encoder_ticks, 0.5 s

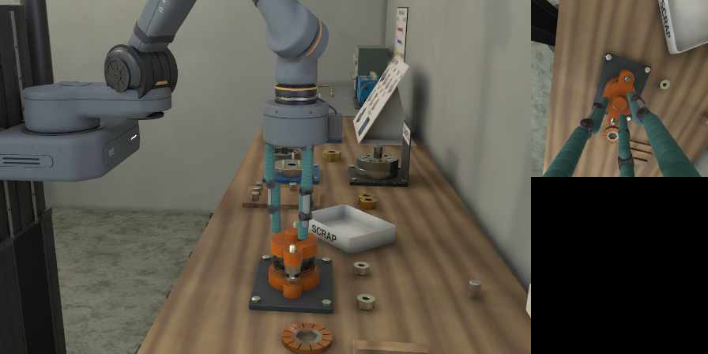R joints 0 29 28 115 -12 43 -10, 509 -167 960, 0 -1 -100, 50 86 0, 43. Torso joints 804. Base. Camera 549 -1053 1295, -9 96 -28, 100 10 0
2052,2379,2364,3354,1917,2539,1932,43,804,0,0,2048

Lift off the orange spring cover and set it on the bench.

2048,2384,2381,3361,1924,2509,1940,43,804,0,0,2048
